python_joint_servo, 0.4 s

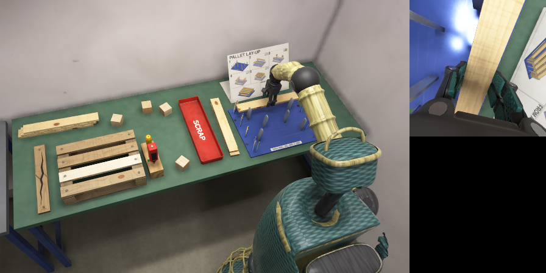R joints 117 -5 -19 75 25 -47 67, 897 -322 93, -1 -1 -100, 100 0 -1, 54. Torso joints 724. Base. Camera -227 582 1568, 53 -24 -81, -32 -94 7
arm.servo_j([2.045, -0.085, -0.327, 1.303, 0.444, -0.826, 1.174])
arm.gripper.move(0.054)
torso.move(0.724)
base.move(0.000, 0.000, 0.000)

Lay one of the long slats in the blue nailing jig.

arm.servo_j([1.977, -0.073, -0.314, 1.280, 0.452, -0.775, 1.170])
arm.gripper.move(0.042)
